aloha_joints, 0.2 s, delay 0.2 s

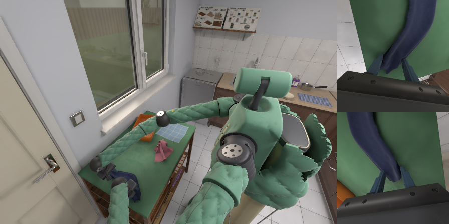R joints 75 -19 -103 44 82 -94 -101, 777 329 826, -7 -34 -94, 20 92 -34, 42. L joints 64 74 -93 118 88 -58 26, 567 373 826, -7 -33 -94, -21 -92 34, 54. Torso joints 752. Base. Camera 178 721 1824, 34 -74 -58, -90 -43 2
[1.123, 1.292, -1.627, 2.052, 1.539, -1.019, 0.461, 0.49, 1.318, -0.339, -1.805, 0.767, 1.431, -1.632, -1.770, 0.38, 0.752, 0.000, 0.000, 0.000]

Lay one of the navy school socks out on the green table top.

[1.152, 1.317, -1.601, 2.072, 1.577, -1.069, 0.437, 0.49, 1.376, -0.314, -1.782, 0.841, 1.467, -1.669, -1.719, 0.38, 0.751, 0.000, 0.000, 0.000]
